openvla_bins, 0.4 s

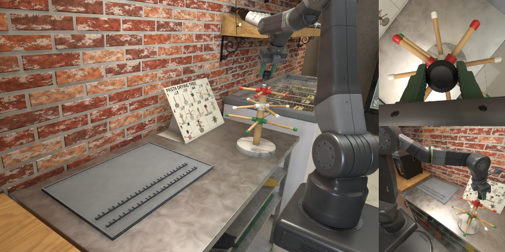R 350 -238 1251, -11 71 70, 99 -1 16, 38. Base. Camera 577, 5 -94 -35

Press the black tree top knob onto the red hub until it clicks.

127 129 127 128 128 128 1 128 128 128
